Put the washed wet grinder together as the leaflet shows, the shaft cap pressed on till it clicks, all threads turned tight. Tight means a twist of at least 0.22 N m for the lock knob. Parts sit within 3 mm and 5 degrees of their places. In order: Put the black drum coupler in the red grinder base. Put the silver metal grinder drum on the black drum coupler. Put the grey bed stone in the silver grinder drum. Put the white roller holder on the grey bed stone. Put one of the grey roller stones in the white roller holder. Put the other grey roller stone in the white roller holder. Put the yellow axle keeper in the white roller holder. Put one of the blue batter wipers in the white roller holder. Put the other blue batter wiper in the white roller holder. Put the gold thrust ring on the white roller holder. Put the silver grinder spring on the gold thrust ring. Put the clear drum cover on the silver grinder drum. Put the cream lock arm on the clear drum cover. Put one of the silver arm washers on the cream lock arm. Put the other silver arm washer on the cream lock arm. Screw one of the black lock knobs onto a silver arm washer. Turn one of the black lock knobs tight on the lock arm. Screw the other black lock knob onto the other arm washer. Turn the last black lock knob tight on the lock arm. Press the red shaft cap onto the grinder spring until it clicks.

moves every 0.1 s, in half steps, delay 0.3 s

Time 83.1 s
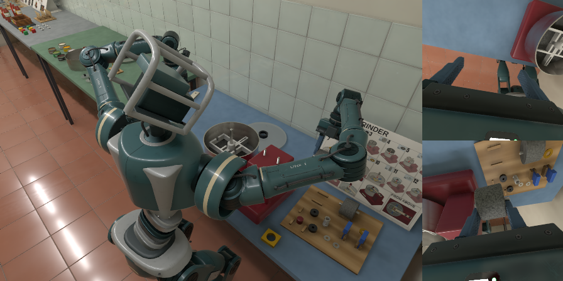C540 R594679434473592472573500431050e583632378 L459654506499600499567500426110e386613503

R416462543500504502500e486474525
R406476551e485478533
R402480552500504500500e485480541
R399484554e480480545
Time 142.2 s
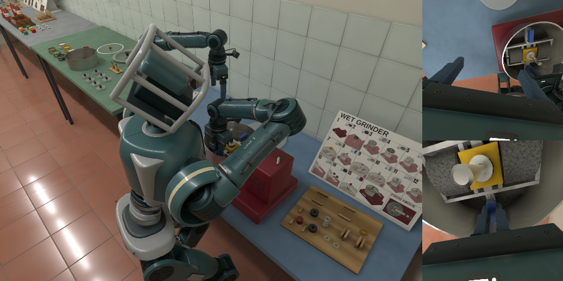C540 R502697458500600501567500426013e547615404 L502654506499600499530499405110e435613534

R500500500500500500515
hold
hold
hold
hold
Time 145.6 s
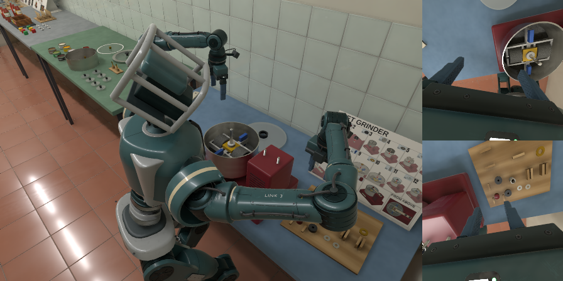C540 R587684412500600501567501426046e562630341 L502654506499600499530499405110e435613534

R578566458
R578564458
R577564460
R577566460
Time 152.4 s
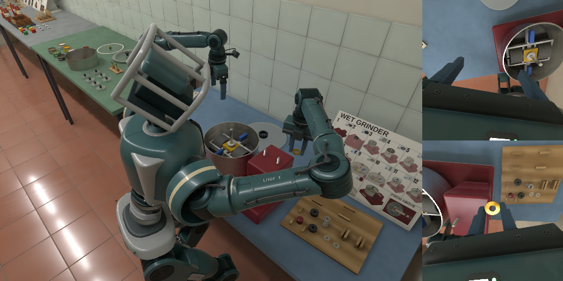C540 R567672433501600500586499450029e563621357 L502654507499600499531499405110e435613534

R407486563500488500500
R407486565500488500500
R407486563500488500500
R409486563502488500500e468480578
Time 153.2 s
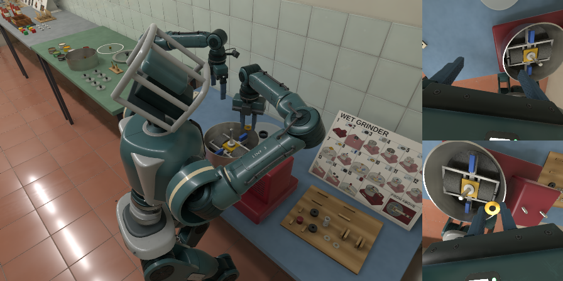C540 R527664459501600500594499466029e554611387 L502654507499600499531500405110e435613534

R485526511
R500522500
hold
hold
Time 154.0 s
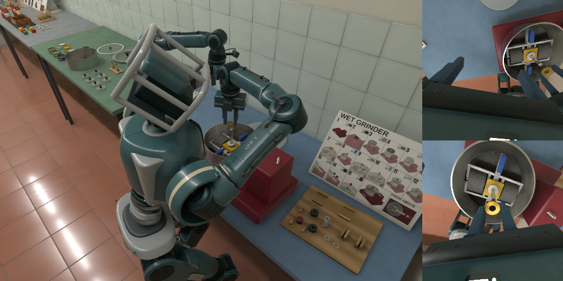C540 R514667468500600500596500471029e547610401 L502654507499600499531499405110e435613534

R502524502
R500516500
R500514500
hold
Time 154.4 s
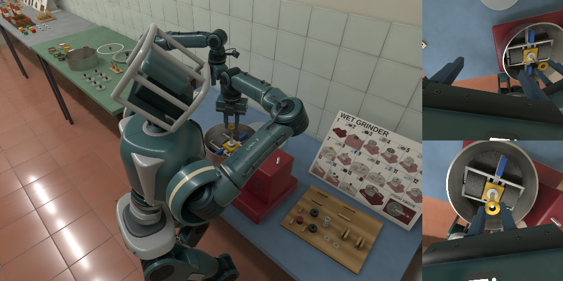C540 R515673469500600501596500471029e548613402 L502654507499600499531499405110e435613534

R500502500
hold
hold
R500522500
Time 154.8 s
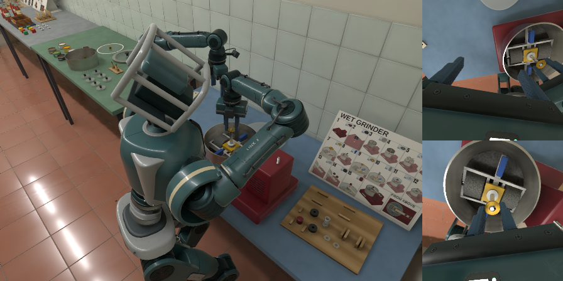C540 R515675469500600500596500471029e549614402 L502654507499600499531499405110e435613534

R500542500e504512506
R500552500e503516508
R500552500e505520508
R500550500e505522508
R500544500e503518508
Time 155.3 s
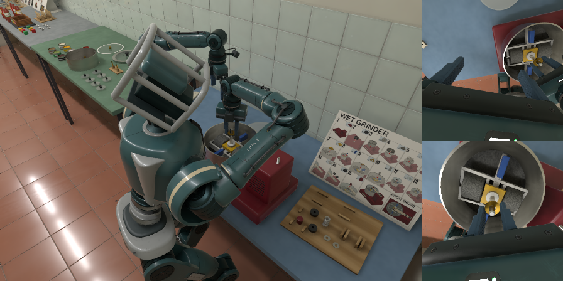C540 R515681469500600500596500471029e549616403 L502654507499600499531499405110e435613534

R500532500
R500518500
R500508500
hold
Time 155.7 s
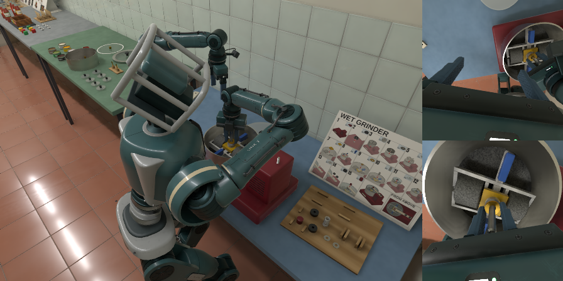C540 R515691469500600500596500471029e550620405 L502654507499600499531499405110e435613534

hold
R500502500500500500511
hold
hold
hold
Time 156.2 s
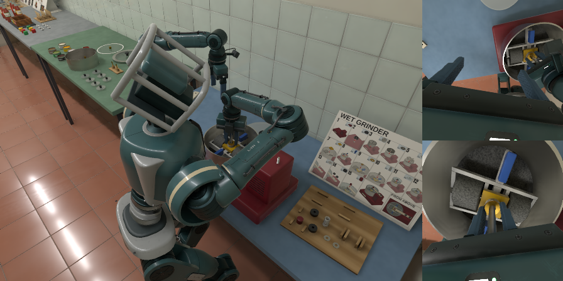C540 R515693469500600501596500471029e551621405 L502654507499600499531499405110e435613534

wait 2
R500488500
R498472500
R498440502500502500500
R500412500498502500503
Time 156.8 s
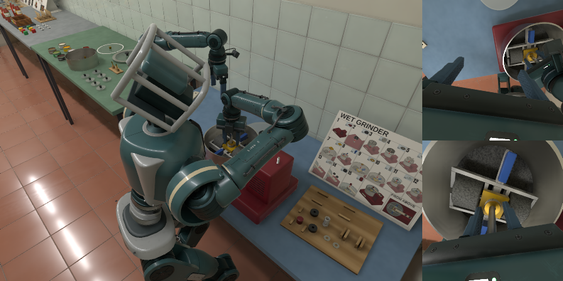C540 R515693469500600501596500471040e551621405 L502654507499600499531499405110e435613534

R506400494e490456479
R515410487e494460471
R543446465e516480449
R571482441e536500425
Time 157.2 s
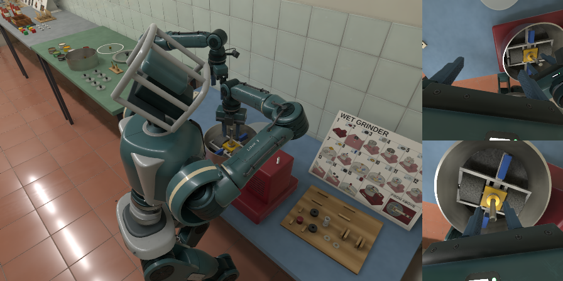C540 R515678469500600500596500470043e549614402 L502654507499600499531499405110e435613534

R584500426500500502500e543510411
R586502427e539514409
R584502428e531516410
R584500428e523516414
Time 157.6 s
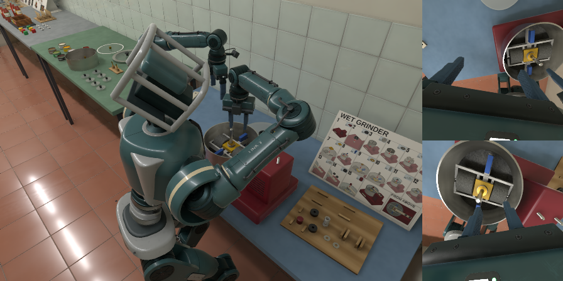C540 R523668462500600500596500470043e552612393 L502654507499600499531499405110e434613534

R584500426e517518415
R586500429e513520419
R586500429e508522422
R584502428e504520426
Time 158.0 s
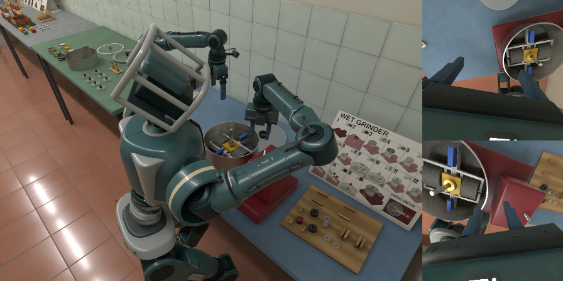C540 R542669447499600501596501470043e560615373 L502654507499600499531499405110e434613534

R582508428e499522432
R580518432e499526440
R571540439e500534448
R565562445e502538456
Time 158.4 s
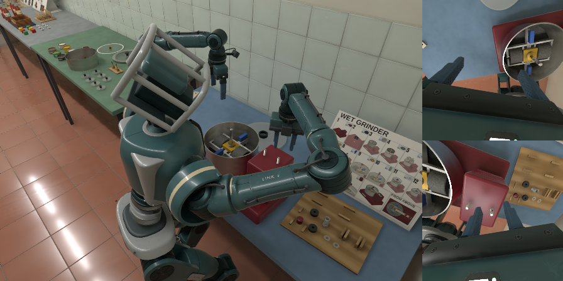C540 R560669431499600500596501471043e562620356 L502654507499600499531499405110e434613534

R558578450e501542462
R554584456e501542466
R552588458e500540472
R552588456e498536474
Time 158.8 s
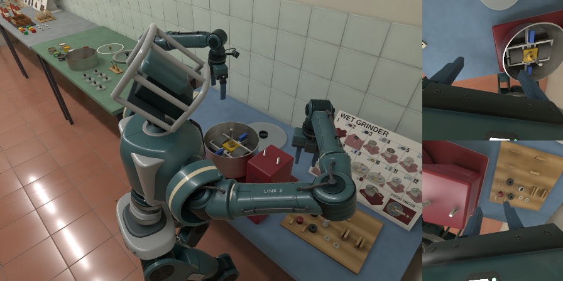C540 R576677418499600500596501471043e562627344 L502654507499600499531499405110e434613534

R552588456
R550586456
R548584458
R541578465
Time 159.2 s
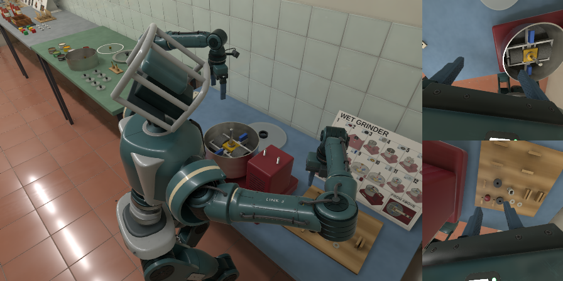C540 R588696409499600500596501471043e562635338 L502654507499600499531499405110e434613534

R526562478
R509542493
R502520500
hold
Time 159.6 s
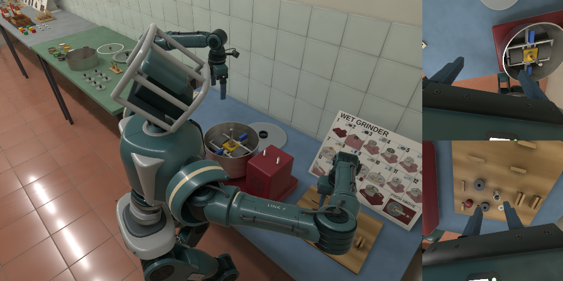C540 R598714400499600500596501471043e562643336 L502654507499600499531499405110e435613534

hold
hold
R498520500
R500542500e503510508
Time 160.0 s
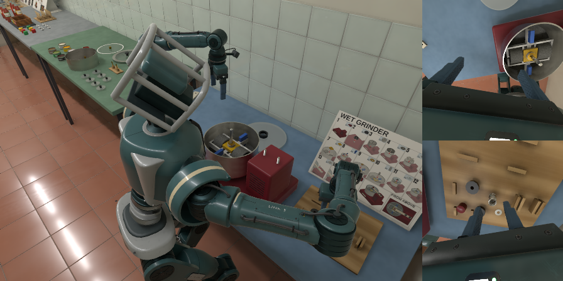C540 R599719399500600500596500471043e563646336 L502654507499600499531499405110e435613534

R500552498500498500500e503510508
R500546500e504514506
R500534500
R502522500
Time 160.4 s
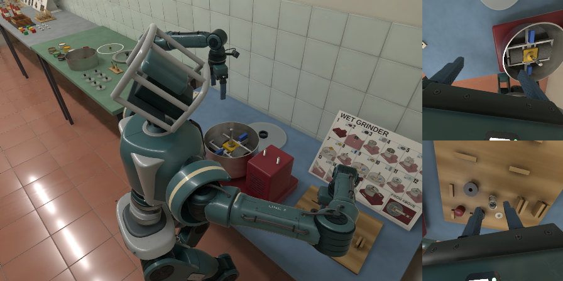C540 R599725399500600500596500471043e563647337 L502654507499600499531499405110e435613534

R500510500
hold
R500500500
R500500500502500500460
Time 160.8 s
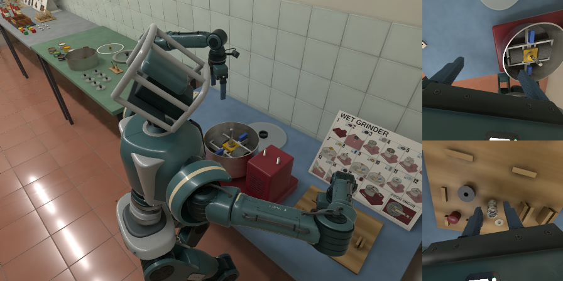C540 R599732399500600500596500471043e564650338 L502654507499600499531499405110e435613534

R500500500502500500460
R500500500500500500460
hold
hold
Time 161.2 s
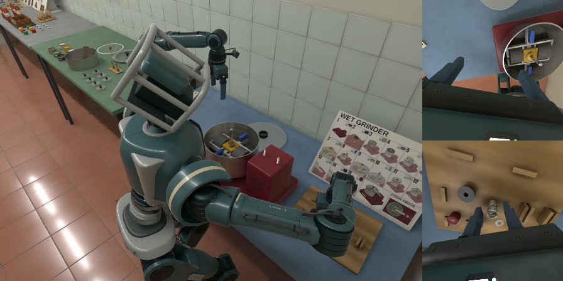C540 R599732399500600501596500471037e564650338 L502654507499600499531499405110e435613534

hold
hold
hold
R500482500
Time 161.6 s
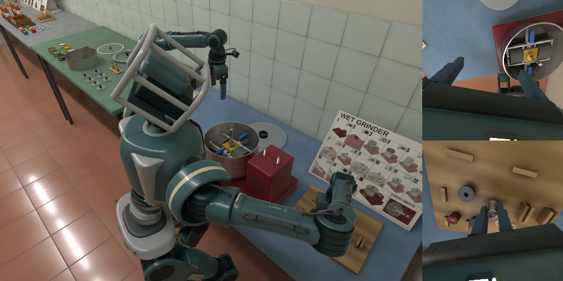C540 R599732399500600500596500471019e564650338 L502654507499600499531499405110e435613534

R500464500
R500446500
R498436500
R498416502
R492404505e493462489
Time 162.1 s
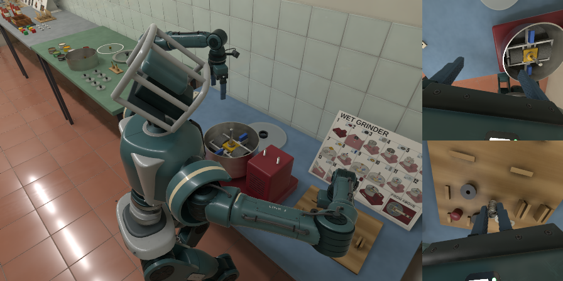C540 R599727399500600500596500471019e563649337 L502654507499600499531499405110e435613534

R476404520e496458500
R461410533e498460506
R450416542e501464514
R444420548e501462518
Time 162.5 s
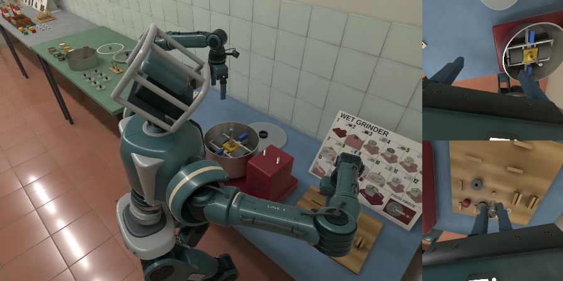C540 R598708400500600501596500471019e562643335 L502654507499600499531499405110e435613534

R440422549
R440422551
R440420551
R440422549
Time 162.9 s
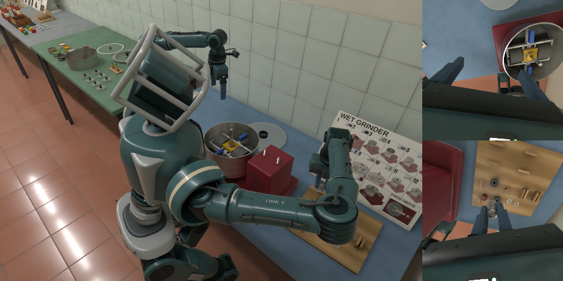C540 R587690409500600500596500471019e562634337 L502654507499600499531499405110e435613534

R440424551
R438428553
R431444559e496456554
R425464564e493460560
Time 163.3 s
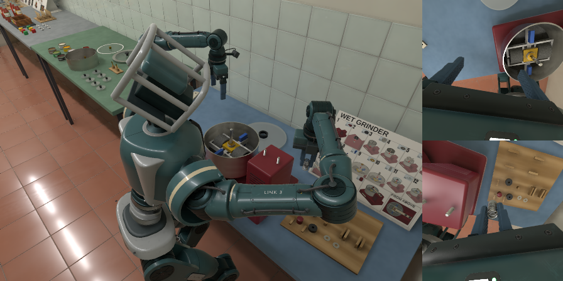C540 R574673420500600500596500471019e562626344 L502654507499600499531499405110e435613534

R420480570e495468568
R418488572e492474572
R416490572e488474575
R416492572e484476579
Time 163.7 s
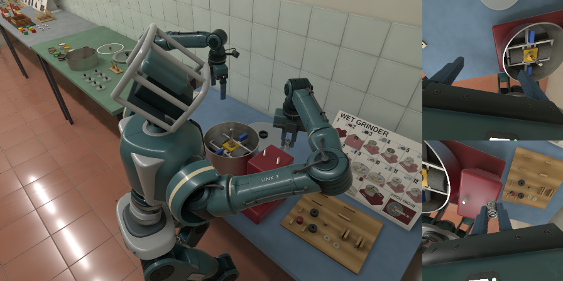C540 R558663432500600500596500471019e561617356 L502654507499600499531500405110e435613534

R416490572e479476581
R416490572e473478584
R416490572e465480583
R416492572e459484583
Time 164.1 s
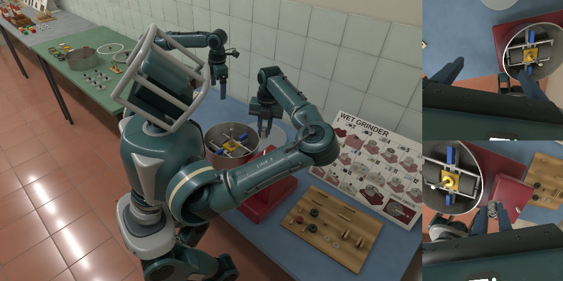C540 R540661448500600500596500471019e558612372 L502654507499600499531500405110e435613534

R420494568e458488579
R431500559e461494567
R459514535
R487526513
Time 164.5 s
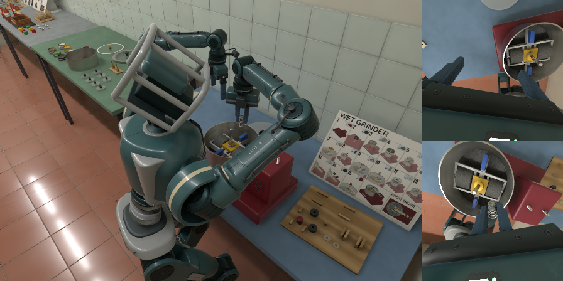C540 R521659463500600500596500471019e551607391 L502654507499600499531500405110e435613534

R502520500
R502508498
hold
hold
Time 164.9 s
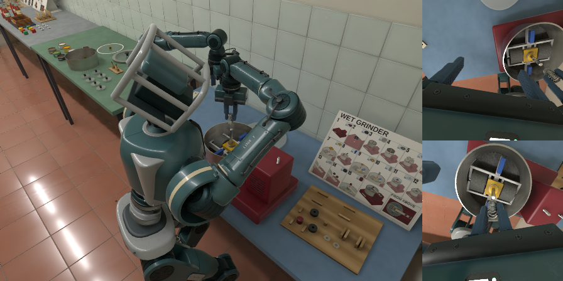C540 R514662469500600500596500471019e545607400 L502654507499600499531499405110e435613534

R502518502
R504534502
R504534502500502500500
R502520502
R500514500
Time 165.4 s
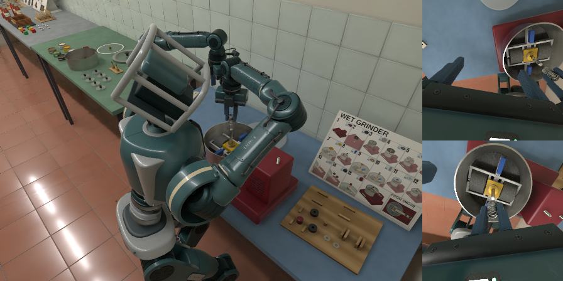C540 R514664469500600501596500471019e546608401 L502654507499600499531499405110e435613534

R500510500
R502506500
hold
R500500500
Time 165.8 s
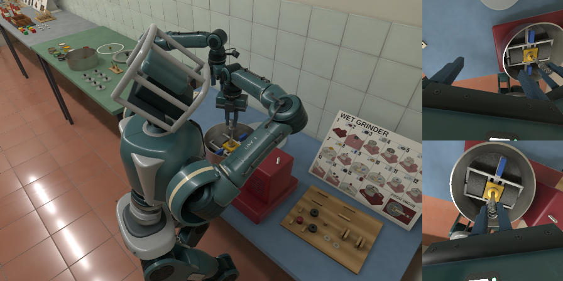C540 R515669469500600501596500470019e547611401 L502654507499600499531499405110e435613534

hold
R500504500
R500520500
R500540500e506510504
R500550500e506514506
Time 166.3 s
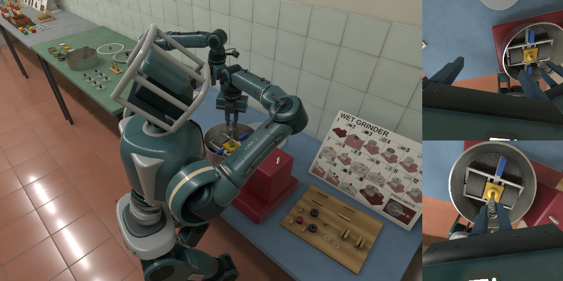C540 R515670469500600501596500470019e547611401 L502654507499600499531499405110e435613534

R500550500e506516506
R500546500
R500542500
R500530500
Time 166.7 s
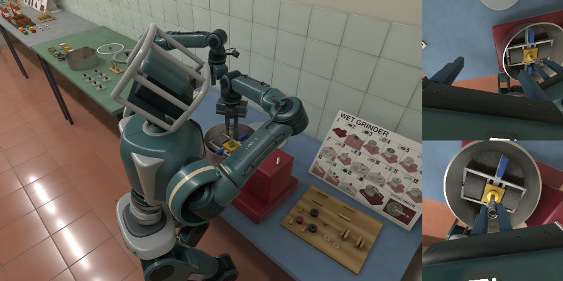C540 R515677469500600500596500470019e548613402 L502654507499600499531499405110e435613534

R500518500
hold
hold
hold
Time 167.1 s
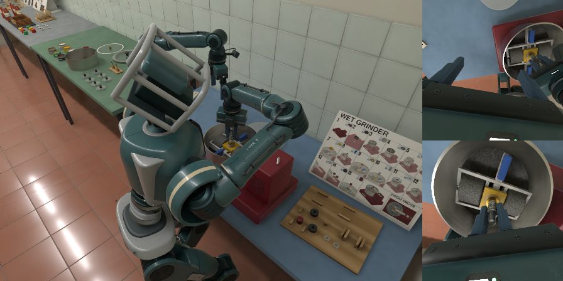C540 R515686470500600500596500470019e549617404 L502654507499600499531499405110e435613534

R500500500500500500517
hold
hold
hold
